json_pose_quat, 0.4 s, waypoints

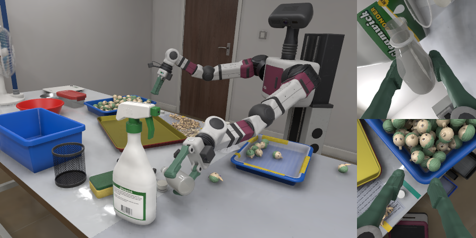R 661 -187 107, 41 9 -91, -28 -94 -22, 40. L 632 640 68, 59 73 -35, -42 -9 -90, 40. Camera 704 1179 402, -12 -94 -31, -99 11 5
{"right": {"position": [0.661, -0.187, 0.107], "rotation": [0.081, -0.963, 0.161, -0.198], "gripper": 0.040}, "left": {"position": [0.632, 0.640, 0.068], "rotation": [0.559, -0.730, 0.377, -0.113], "gripper": 0.040}}

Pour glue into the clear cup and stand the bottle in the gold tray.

{"right": {"position": [0.661, -0.186, 0.106]}, "left": {"position": [0.631, 0.641, 0.061], "rotation": [0.531, -0.754, 0.359, -0.147], "gripper": 0.031}}
